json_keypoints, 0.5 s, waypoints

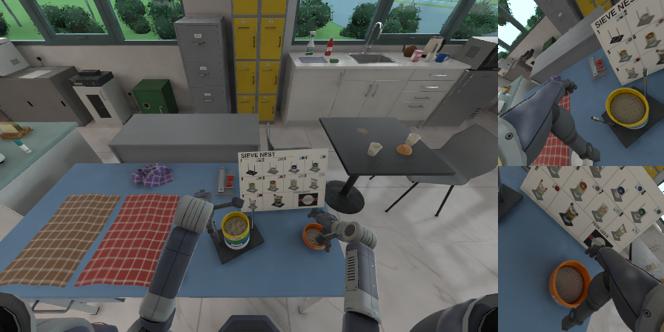R 456 -289 867, 0 1 -100, 98 20 0, 96, tips 15 -28 114, 21 121 114, 4 122 115, -13 123 112, -29 119 91. L 431 132 1047, 0 -1 -100, -96 -27 0, 96, tips 15 25 115, 21 -119 116, 4 -119 118, -13 -119 114, -28 -116 93. Base. Head 0 45. Camera 114 0 1604, 71 0 -71, 0 -100 0
{"right": {"points": [456.5, -289.8, 987.3, 399.6, -300.8, 867.3, 513.2, -277.5, 867.3], "thumb": [15.0, -27.8, 113.7], "index": [21.4, 121.4, 114.0], "middle": [4.1, 122.4, 115.2], "ring": [-12.9, 122.9, 111.7], "little": [-28.7, 118.8, 90.6]}, "left": {"points": [430.8, 133.2, 1167.1, 374.9, 116.8, 1047.3, 486.7, 147.7, 1047.0], "thumb": [15.2, 25.4, 115.3], "index": [20.7, -119.3, 115.5], "middle": [3.8, -119.1, 117.6], "ring": [-12.8, -119.5, 114.0], "little": [-28.3, -116.3, 93.0]}, "base": [0.0, 0.0, 0.000], "head": [0.001, 0.785]}

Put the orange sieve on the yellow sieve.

{"right": {"points": [456.9, -289.1, 968.5, 400.0, -300.2, 848.4, 513.7, -276.9, 848.5], "thumb": [15.1, -27.2, 114.2], "index": [21.3, 120.9, 114.5], "middle": [4.1, 122.0, 115.3], "ring": [-12.8, 123.0, 111.6], "little": [-28.9, 118.5, 91.2]}, "left": {"points": [381.9, 228.9, 1138.9, 323.9, 221.1, 1019.1, 439.0, 235.6, 1018.7], "thumb": [15.1, 25.8, 114.8], "index": [20.7, -119.8, 115.5], "middle": [3.9, -119.5, 117.8], "ring": [-12.7, -119.7, 113.9], "little": [-28.2, -116.3, 93.1]}, "head": [0.003, 0.785]}
